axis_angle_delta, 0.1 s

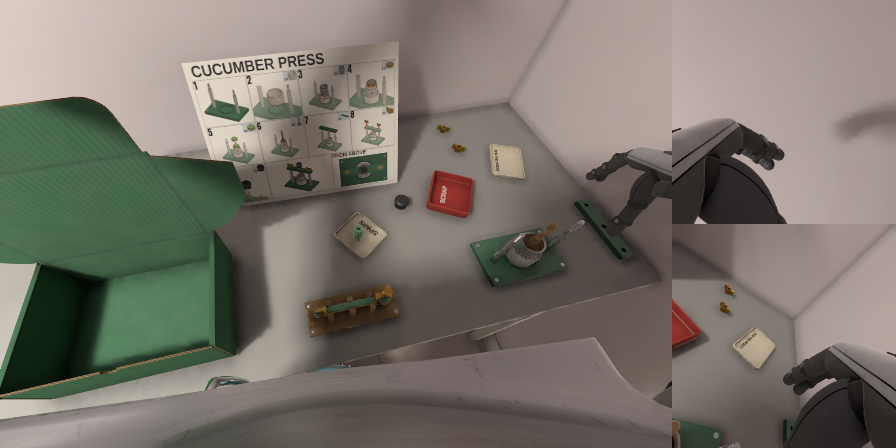R 354 -497 169, 1 0 -100, 95 -32 1, 96, tips 16 -11 123, 21 105 125, 4 106 126. L 580 61 601, 42 -11 -90, -87 22 -44, 96, tips 15 12 123, 21 -106 124, 4 -106 125. Base. Camera 125 -8 561, 52 -6 -85, -12 -99 0

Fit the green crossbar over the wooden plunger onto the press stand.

right position: 0.7 -2.8 -0.6; rotation: 0.00 0.00 -1.00 15.0; thumb: 0.0 0.0 0.0; index: -0.1 0.0 0.0; middle: 0.0 0.0 0.0
left position: 0.0 0.0 0.0
